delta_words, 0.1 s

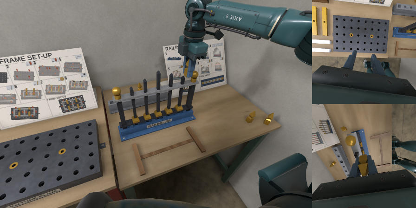R 122 283 497, 0 100 0, 35 0 -94, 20. L -377 237 155, -7 94 34, 98 0 19, 43. Base. Head -21 42. Camera 569, 0 67 74, 100 0 0

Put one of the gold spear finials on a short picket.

R left 8 down 5 away 19 tipright 1 close 20 L right 0 B500500500
